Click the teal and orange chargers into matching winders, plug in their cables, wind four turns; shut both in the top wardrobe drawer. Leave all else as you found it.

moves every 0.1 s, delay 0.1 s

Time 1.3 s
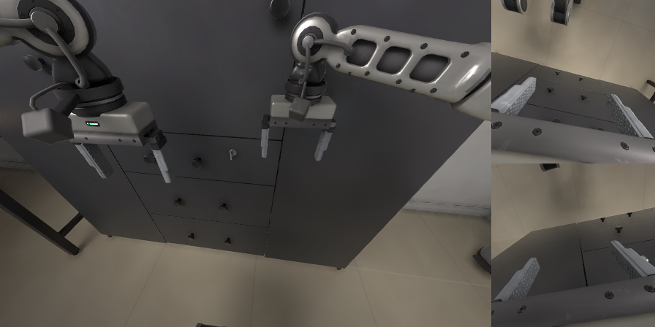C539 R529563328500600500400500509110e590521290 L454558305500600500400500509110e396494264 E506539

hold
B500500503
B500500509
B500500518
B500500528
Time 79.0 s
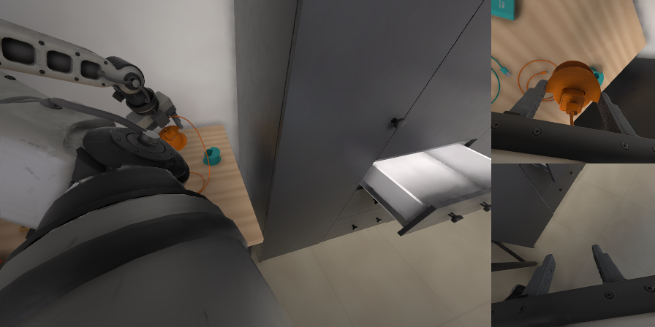C542 R613594235527585545586500448057e584582148 L442581366506592538560466573078e412498286 E557542

L500500500
hold
L501500500
L502500500500501500500 B500500502
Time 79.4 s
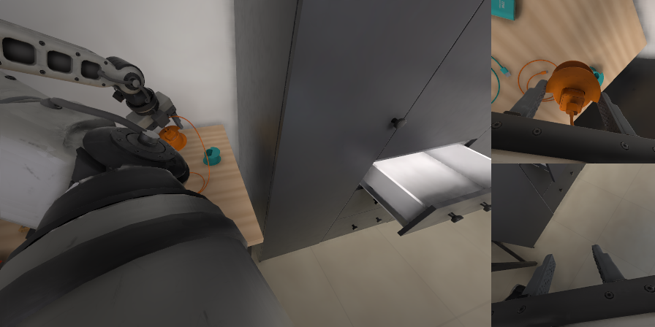C542 R613594235527585545586500448057e584582148 L442581366506592537560466573078e412498286 E557542

R500500502 L502499501 B500500504
R500500503500499500500 L503499501 B500500506
R499500504 L504500502 B500500508
R499500504500499500500 L506500502500501500500 B500500510
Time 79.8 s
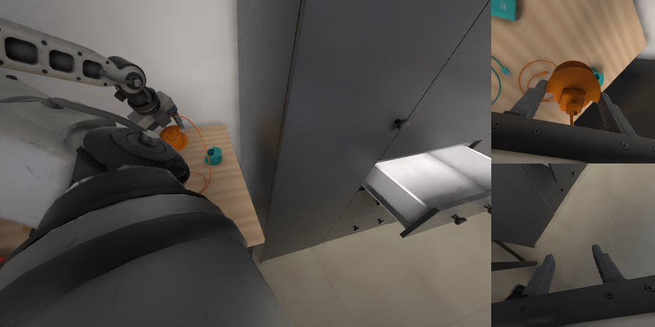C542 R613594236527585546586500449057e584582148 L443581366507593537560466572078e412498287 E557542

R500500504 L508500503500502500500 B500500512
R500500503500499500500 L510500503500502500500 B500500514
R499500503 L512500504500502500500 B500500515
R499500503500499500500 L514499504500503500500 B500500516
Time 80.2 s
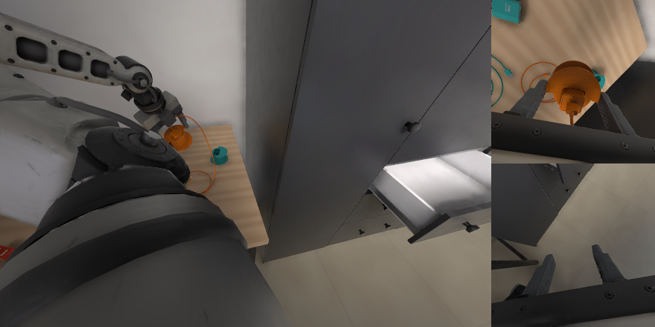C542 R612594237526585546587500450057e585583150 L447581368507593537562467571078e413498290 E557542

R500500503 L515500504500503500500 B500500518
R500500503500499500500 L517500505500504500500 B500500520
R500500503 L519500505500504500500 B500500521
R500500502 L520499505500504500500 B500500522
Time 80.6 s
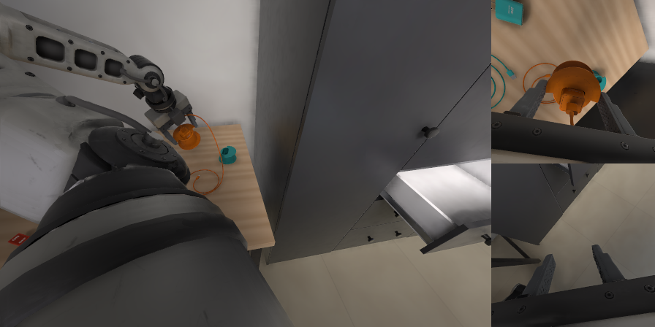C542 R612594239526585546587500451057e585583151 L454581370509593537566467568078e415498295 E557542

R500500501 L521499505500504500500 B500500522
R499500501 L522499506500504499500 B500500523
R499500501500499500500 L524500505500504499500e503507516 B500500523
R500500502 L524500504500505500500 B500500524
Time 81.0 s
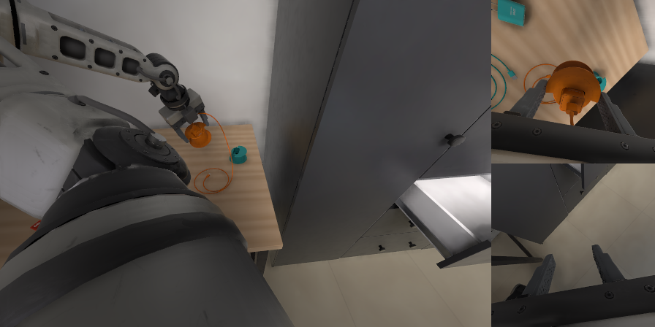C542 R612594239526585546587500451057e585583151 L463581372512593536569467564078e417498301 E557542

L525500504501505500500 B500500524
L525500504501505500500 B500500524
L526500503500505500500 B500500524
L525499503500505500500 B500500523
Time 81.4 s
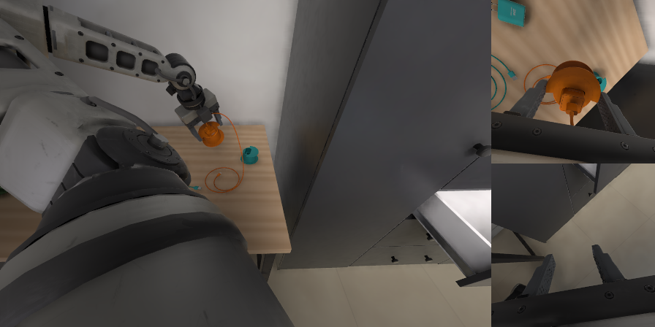C542 R612594240525585546588500452057e585583152 L474581374514592535574467558078e419501309 E557542

L525499503500504500500 B500500522
R500500499 L525500502500504500500 B500500522
R500500498 L525500502500505499500 B500500521
L523499501500505499500 B500500520
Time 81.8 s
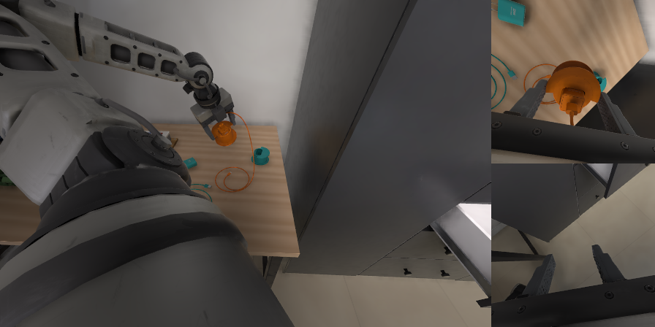C542 R612594239525585546588500452057e585583152 L485581375516593534578467553078e422504316 E557542

R500500498500501500500 L522499500500504500500 B500500519
R500500498 L522500500500504500500 B500500517
R501500497 L521500500500504500500 B500500515
R501500497500501500500 L519500500500503500500 B500500514
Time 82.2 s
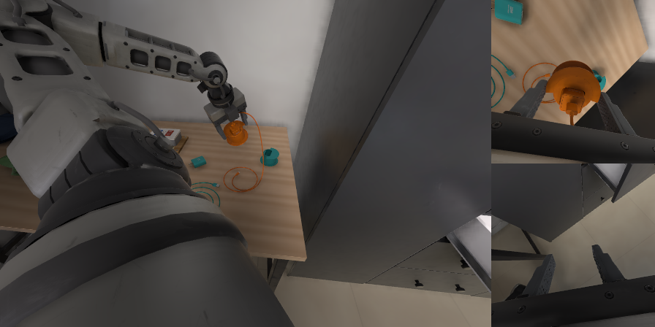C542 R612594239526585546587500451057e586583152 L494581376519593533581467549078e425508322 E557542

R500500497 L517500500500503500500 B500500513
R500500497 L515499500500503500500 B500500511
R500500497 L513499499500503500500 B500500508
R500500496500501500500 L511499499 B500500506
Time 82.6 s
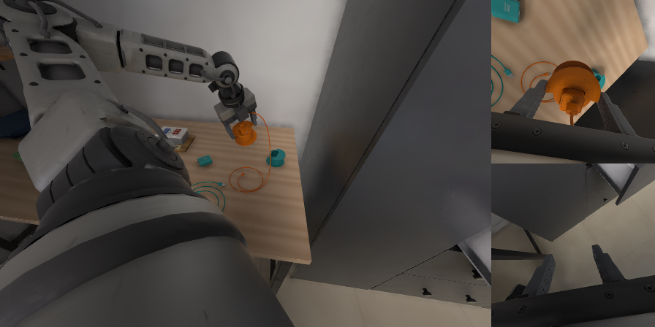C542 R612594237526585546587500450057e585583150 L502581376520593532583467544078e428513327 E557542

R501500496 L510500499501502500500 B500500505
R501500496500501500500 L507500500
R500500497 L506500499500501499500
R500499497500501500500 L505499499
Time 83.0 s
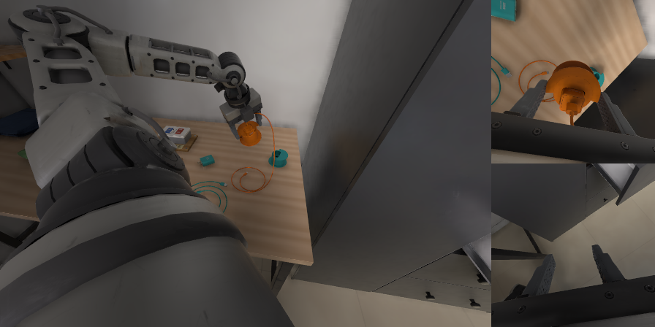C542 R612594236527585545586500449057e585582149 L506581375521592532584467542078e429516330 E557542

R501500497 L504499500500501500500
L502500500
hold
hold
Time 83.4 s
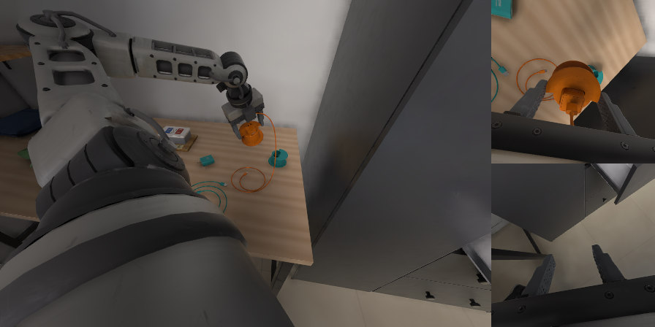C542 R613594235527585545586500449057e584582148 L507581375521593531585466541078e430517331 E557542

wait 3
L501500500
B500500502
R500500501 L502499500 B500500503
R500500503500499500500 L502499500500501500500 B500500505
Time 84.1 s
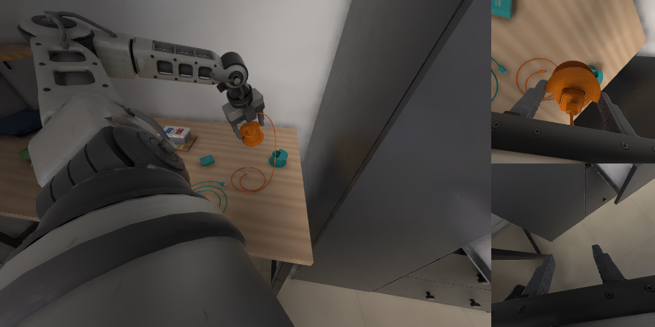C542 R613594235527585545586500449057e584582148 L507581375521593531585466541078e430517331 E557542

R500500503 L504500499 B500500506
R500500502 L505500499 B500500507
R500499502 L506500499500501500500 B500500508
R499499502500499500500 L507500499500502500500 B500500510
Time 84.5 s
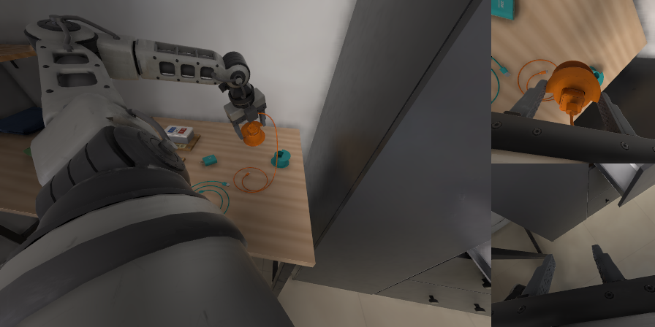C542 R613594236527585545586500449057e585582149 L509581375522593531585466540078e430519332 E557542

R499500503 L509500499500502500500 B500500512
R499501503 L510500499500502500500 B500500513
R500500503 L512499499500502500500 B500500514
R500500502500499500500 L513499498500502500500 B500500515
